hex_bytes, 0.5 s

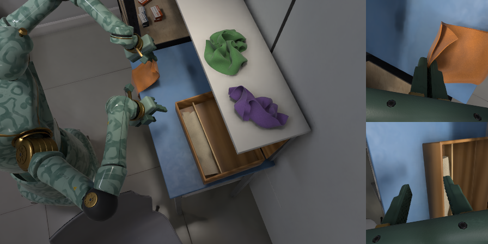R -92 1005 463, 50 82 28, 72 -57 40, 49. L -120 1015 714, 43 89 14, -85 45 -27, 3. Base. Camera 1144, 0 92 40, 100 0 0

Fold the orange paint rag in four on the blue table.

8008008008008008008E38027D386982C8067F7FFE800800800
